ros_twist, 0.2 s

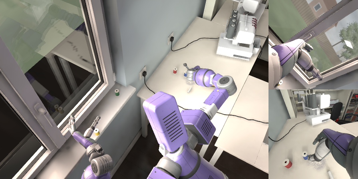R 322 -735 108, 51 -30 -81, -50 -87 0, 30, tips 15 16 125, 15 78 125, 6 44 74, -10 40 66. L 469 179 623, 47 -88 2, -88 -47 4, 96, tips 15 12 123, 21 -106 124, 4 -106 125, -13 -107 122. Camera -36 487 1557, 35 -47 -81, -84 -54 -4

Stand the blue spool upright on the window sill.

right_twist: {linear: {x: -0.012, y: -0.014, z: -0.074}, angular: {x: 0.00, y: 0.00, z: 0.00}}
right_gripper: {position: 0.031}
right_thumb: {thumb_x: 0.000, thumb_y: 0.000, thumb_z: 0.000}
right_index: {index_x: 0.000, index_y: 0.000, index_z: 0.000}
right_middle: {middle_x: 0.000, middle_y: 0.000, middle_z: 0.000}
right_ring: {ring_x: 0.000, ring_y: 0.000, ring_z: 0.000}
left_twist: {linear: {x: 0.000, y: 0.000, z: 0.000}, angular: {x: 0.00, y: 0.00, z: 0.00}}
left_gripper: {position: 0.096}
left_thumb: {thumb_x: 0.000, thumb_y: 0.000, thumb_z: 0.000}
left_index: {index_x: 0.000, index_y: 0.000, index_z: 0.000}
left_middle: {middle_x: 0.000, middle_y: 0.000, middle_z: 0.000}
left_ring: {ring_x: 0.000, ring_y: 0.000, ring_z: 0.000}
